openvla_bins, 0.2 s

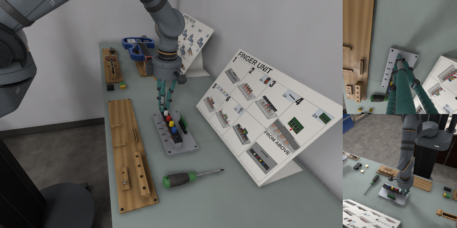R -31 -32 721, -9 78 62, 21 -59 78, 19. Base. Camera 493, 8 -78 -62

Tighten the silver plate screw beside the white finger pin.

128 128 128 128 128 128 0 128 128 128
